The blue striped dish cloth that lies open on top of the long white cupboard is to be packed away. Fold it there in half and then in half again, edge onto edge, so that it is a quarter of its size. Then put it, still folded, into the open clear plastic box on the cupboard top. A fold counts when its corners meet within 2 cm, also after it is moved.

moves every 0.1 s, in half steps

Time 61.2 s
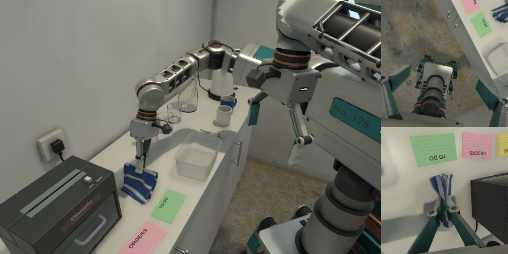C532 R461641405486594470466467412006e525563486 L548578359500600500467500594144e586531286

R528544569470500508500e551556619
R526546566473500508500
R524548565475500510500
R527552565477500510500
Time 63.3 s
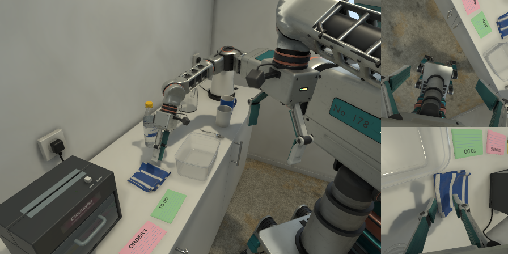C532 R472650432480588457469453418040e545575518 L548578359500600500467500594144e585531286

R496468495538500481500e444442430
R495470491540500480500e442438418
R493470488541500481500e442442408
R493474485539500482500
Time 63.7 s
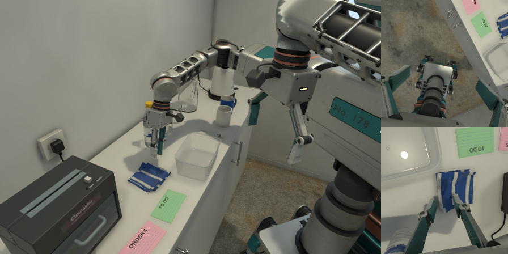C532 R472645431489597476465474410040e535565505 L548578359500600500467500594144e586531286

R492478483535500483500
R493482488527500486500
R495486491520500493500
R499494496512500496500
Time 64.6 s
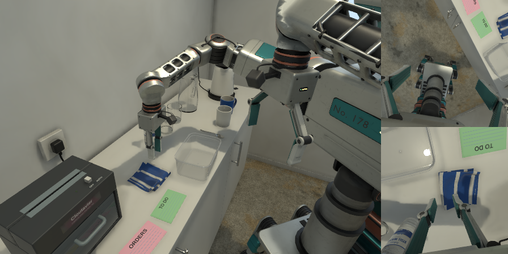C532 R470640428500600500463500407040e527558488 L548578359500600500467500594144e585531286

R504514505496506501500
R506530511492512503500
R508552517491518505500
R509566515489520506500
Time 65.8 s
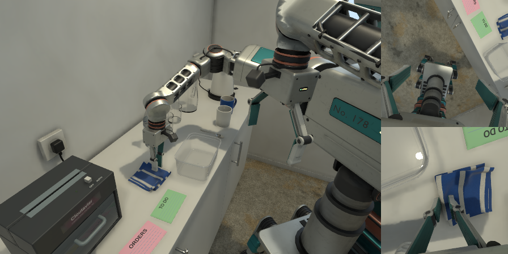C532 R471660430497600494452493413020e527569494 L548578359500600500467500594144e585531286

R493500488
R493500488500500500495
R493502488500500500495
R493500488
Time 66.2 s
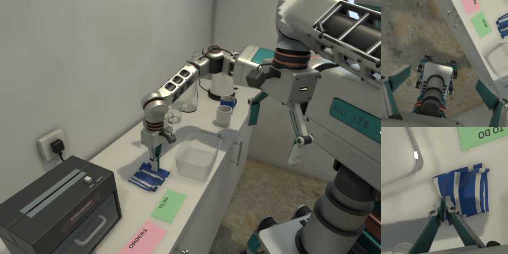C532 R470660428497600494452493413004e526569491 L548578359500600500467500594144e585531286

R493488488
R493468488502500499500
R491442485504500499490
R490424480508500497500
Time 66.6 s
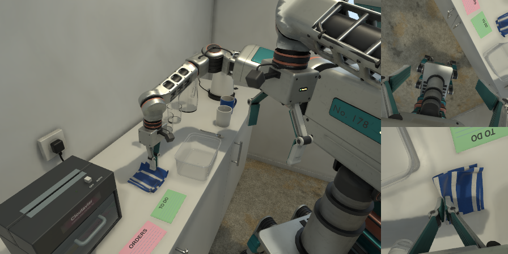C532 R469655426498600495452494413003e525567489 L548578359500600500467500594144e585531286

R493412480509500495500
R499408483508500494500
R510400487505496496500
R522390493503494498500
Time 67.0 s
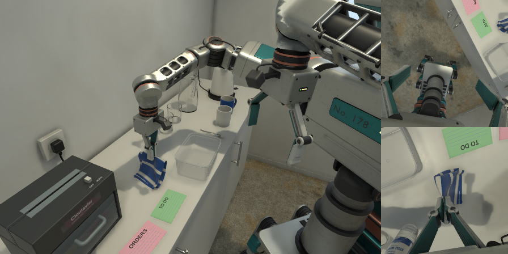C532 R468639422500600499452499412003e525558484 L548578359500600500467500594144e585531286

R536382500502494499500
R548380506500494500500
R563386510500492500500e538436534
R580398512502490499500
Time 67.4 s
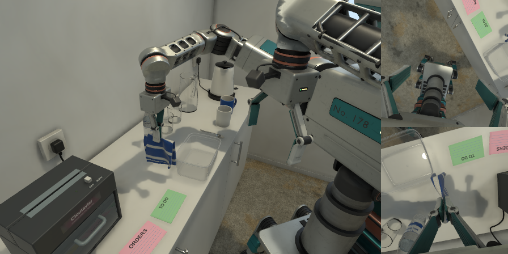C532 R476618423499600499456499410003e531547488 L548578359500600500467500594144e585531286

R599422514502490499500
R615448515500490497500
R622472517500492497500
R616486517500492497500
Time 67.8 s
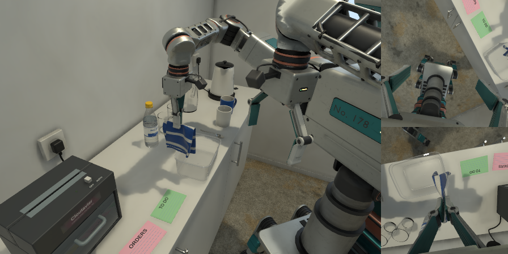C532 R492607425499600499461499408003e539542499 L548578359500600500467500594144e585531286

R595494512
R567496509500496497500
R536500505
hold
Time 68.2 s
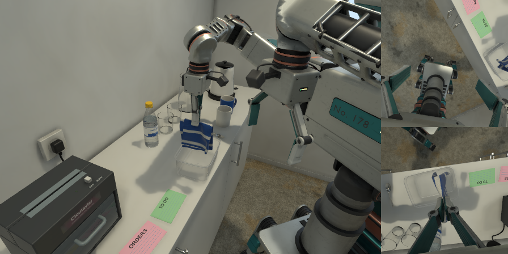C532 R509605427499600500464499407003e543542505 L548578359500600500467500594144e585531286

hold
hold
R500500500
hold
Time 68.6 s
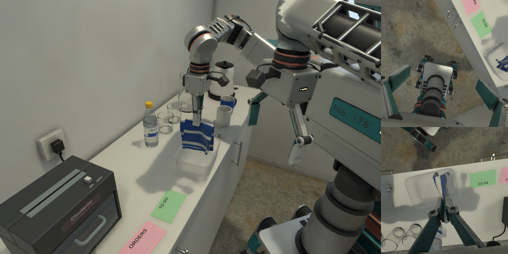C532 R509605428500600500464500407003e543542505 L548578359500600500467500594144e585531286

hold
hold
hold
hold
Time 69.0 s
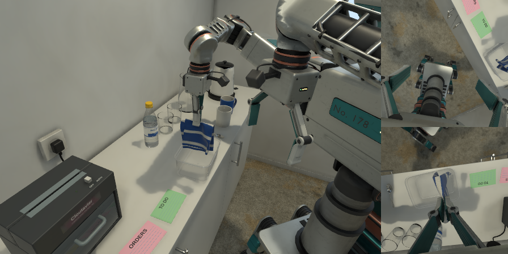C532 R509605428500600500464500407003e543542505 L548578359500600500467500594144e586531286

hold
hold
hold
hold
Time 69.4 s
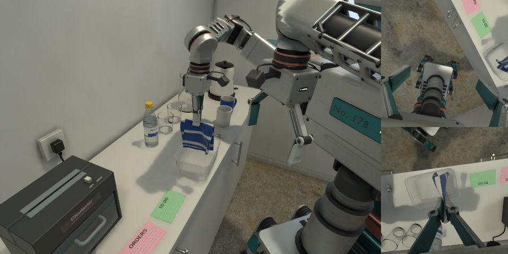C532 R509605428500600500464500407003e543542505 L548578359500600500467500594144e586531286

hold
hold
hold
hold
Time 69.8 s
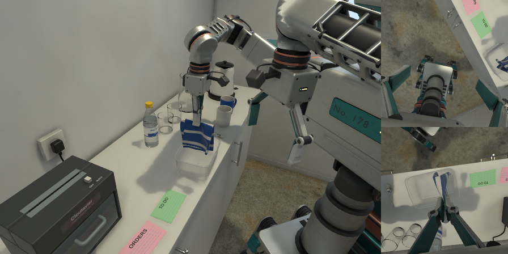C532 R509605428500600500464500407003e543542505 L548578359500600500467500594144e585531286

hold
R500520497496500501500
R501542492494500502500
R500566490491500505500
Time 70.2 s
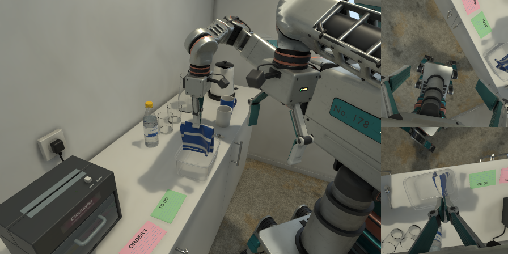C532 R509608427500600498464498407003e543544506 L548578359500600500467500594144e585531286

R500578487488500504500
R501584489486500505500e498548524
R502584493486500505500e502546526
R503584500486500505500e506548528
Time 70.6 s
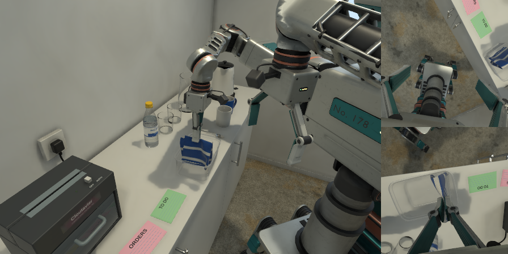C532 R509621425497600492464492407003e542552509 L548578359500600500467500594144e586531286

R506582508486500505500e513550533
R512570529486500505500
R519556548485500507500
R525548562485500507500
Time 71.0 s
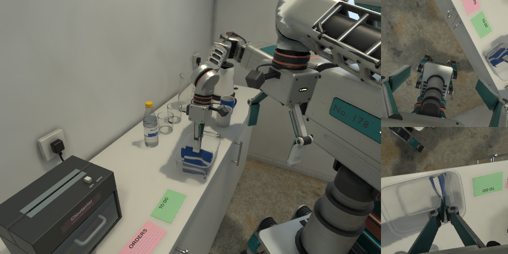C532 R511636429493598483464482408003e547562518 L548578359500600500467500594144e585531286

R526546566486500505500
R524552565
R521556560
R519564554502500499500
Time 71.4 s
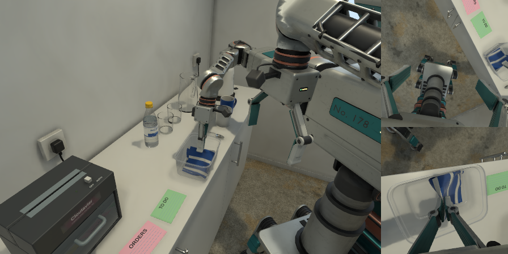C532 R515645441491597477465475410003e560572530 L548578359500600500467500594144e586531286

R517566548506500498500
R512562536508500497500
R508550524508500497500
R504530512
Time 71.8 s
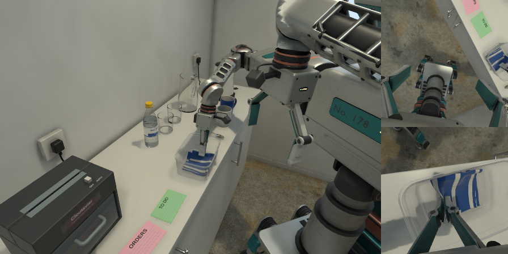C532 R518656448493598480465479409003e564577533 L548578359500600500467500594144e585531286

R502512506
hold
hold
hold
R498498501500500500517
